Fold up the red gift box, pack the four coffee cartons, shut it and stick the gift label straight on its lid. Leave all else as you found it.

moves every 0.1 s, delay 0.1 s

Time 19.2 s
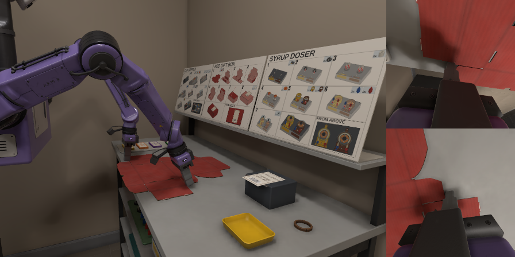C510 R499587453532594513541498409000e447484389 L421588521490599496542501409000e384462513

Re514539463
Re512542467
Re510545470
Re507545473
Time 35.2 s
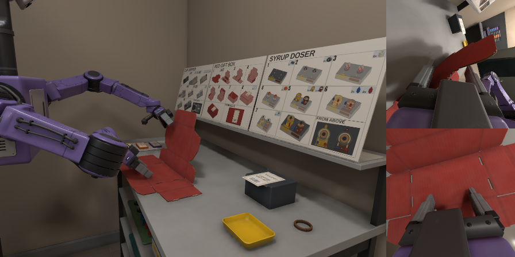C510 R455586478565569531542500409085e448539383 L482549516555544429479425437076e374495557

R500501499 L504514555495489516500
R498492498 L491511561497491515500
R497484498e502496498 L483508565498492515500
R497476498e502494498 L480506562499493514500
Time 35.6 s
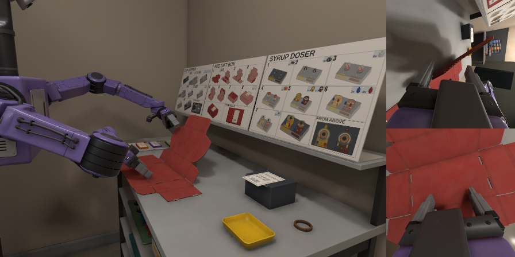C510 R455584478564571530542500409085e449538383 L482553535555550433499420440076e374496557

R497480498 L484504545499495510500
L490502525500497506500
hold
hold
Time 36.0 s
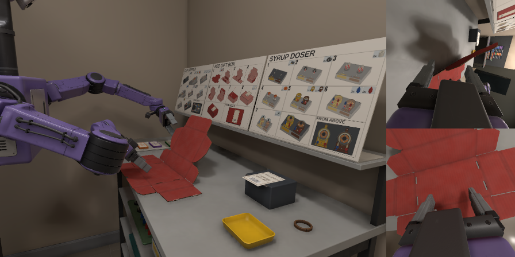C510 R454579477564571530542500409085e449537382 L477554546553554435509420441076e373496558

R500500500
hold
hold
hold
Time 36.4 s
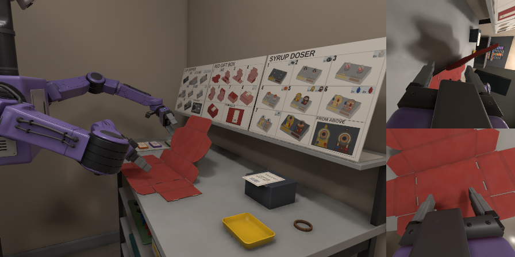C510 R454579477564571530542500409085e449537382 L477554546553555435509420440076e373496558

R499500500 L499500499
hold
L498499499
hold
hold
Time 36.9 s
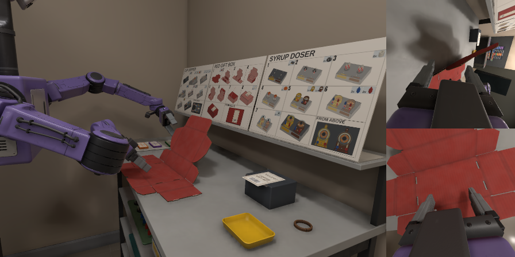C510 R453579477564571530542500409085e449537383 L477554546553555435509420440076e372496558

hold
hold
R492501490500498500460 L484509493502500507460
R484501480500497500460 L468518487503499515460
R477501471500497500460 L454524481505498521460
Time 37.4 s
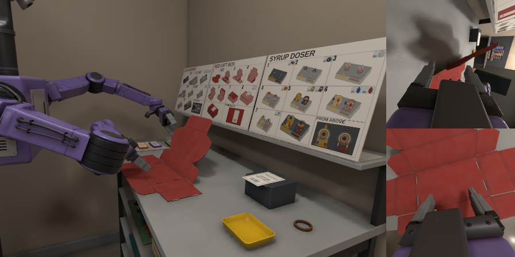C510 R453579476564571530543500410061e449537380 L475555545551557436512421440043e371493558

R474501468500497500460e497503475 L450526476506498523464
R474502468500497500464e495505475 L456527467507498522500
R474505469500497500500e494506475 L465530458507499519500
R475509472500497499500e494506479 L480530448508499515500
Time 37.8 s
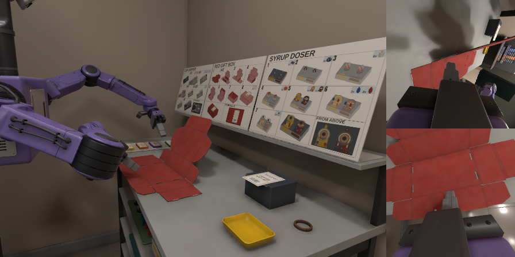C510 R444580466563571533546500411000e448538372 L460564537538571441531430435000e367483556

R475516475e493510484 L493529441508500510500
R476523480e492514490 L501526437508500507500
R479527485 L506525436508500505500
R486529491 L509524441506500504500
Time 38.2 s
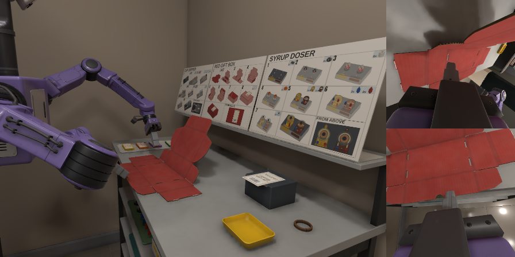C510 R436585458562570535548500413000e445542368 L458573518529580448539440430000e376478547

R495528497 L512523447505500503500
R505524503 L514521455
R512518507 L516520460
R515513509 L516518467
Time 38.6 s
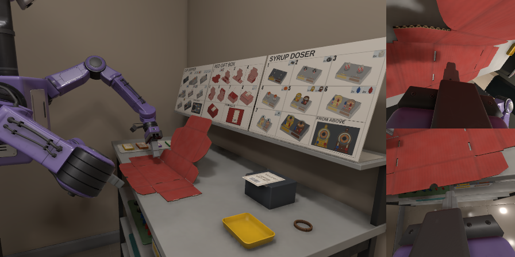C510 R435593457563570534548500412000e445543368 L461580502526584452541446427000e386479538

R516509509 L514517473
R512506507 L510516483
L505515491
L502513497
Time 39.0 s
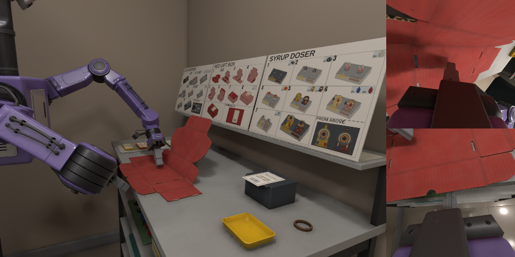C510 R439596460562570534548500412000e445542369 L466586493526584452541446427000e391484533

L501513500
L501510501
hold
hold
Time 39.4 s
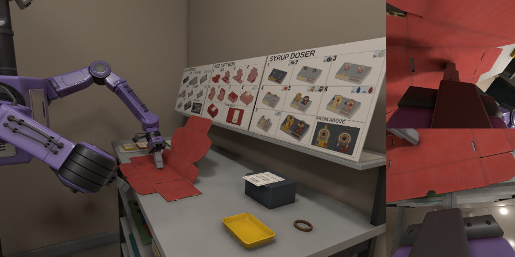C510 R439596460563570534548500412000e445542369 L466587493527584452540445427000e391485534

hold
R504490502
R505479503
R509467505e504489498
R514461508e505487499
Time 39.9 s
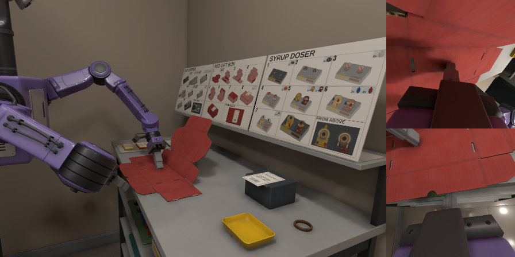C510 R439594460562571534548500412000e446540369 L466588493527583452540445427000e391485534

R521459511e506484500
R523463514500500500500e508482502
R528467516e507483504
R532474518
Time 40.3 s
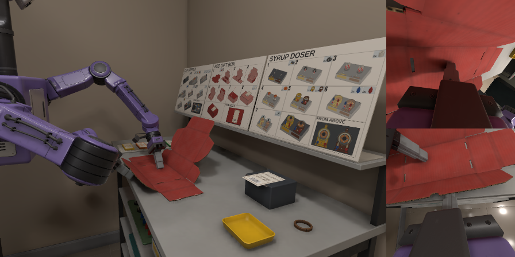C510 R444582463562571534548500412000e448535369 L466587493527583452541445427000e391485534

R536483519
R537492520
R533499518
R527504515
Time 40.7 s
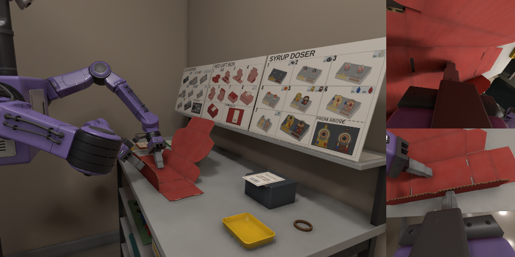C510 R454576468562571534548500412000e450532372 L466587493528583452541445427000e391485534

R521507511
R517508509
hold
hold
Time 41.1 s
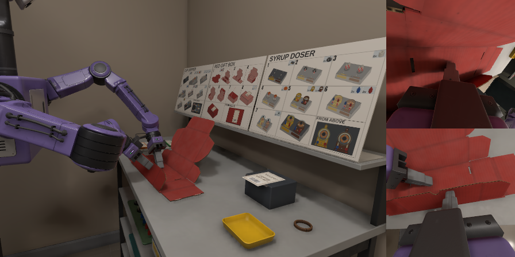C510 R460578472562571534548500412000e450531373 L466587493528583452541445427000e391485534

R504502502
hold
hold
hold
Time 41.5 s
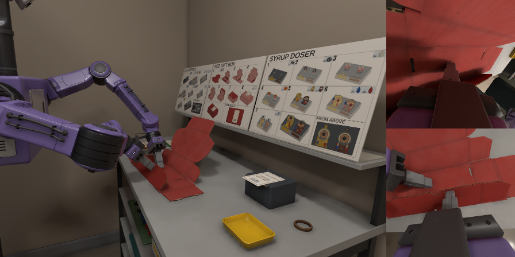C510 R461579472562570534548500413000e450531373 L466587493528583452540445427000e391485534

hold
R501500500e499503499
R492495495e499502495
R482491489e498502493
R472492484
R468497482
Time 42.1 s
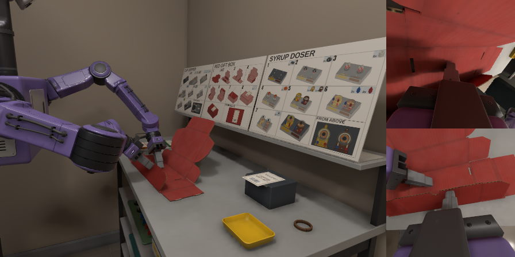C510 R458576470562570534548500412000e449532371 L466587493528583452540445427000e391485534

R469504482
R474510483500499503500
R484510480501496509500
R495507477502493515500e490489454
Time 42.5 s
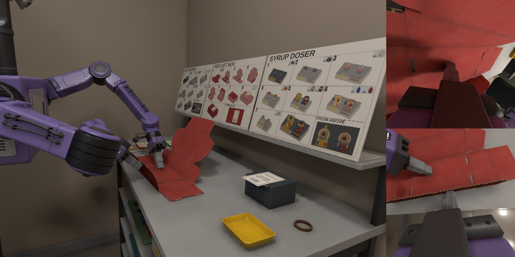C510 R448577464561571535549501413000e448533368 L466587493528583452540445427000e391485534

R504502474502490520500e485481441
R508499473503489523500e479479439
R510498474504490524500
R512499475505491525500
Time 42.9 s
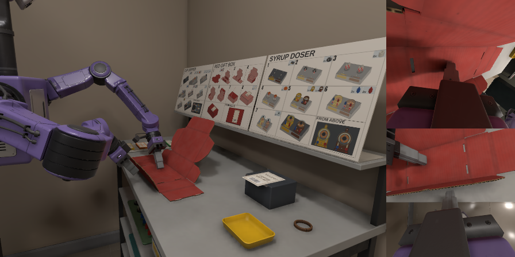C510 R448578456541581542556514418000e443527349 L466587493527583452540445427000e391485534

R514500476505493525500
R516501477504494525500
R517501477504495526500
R517502477504496526500
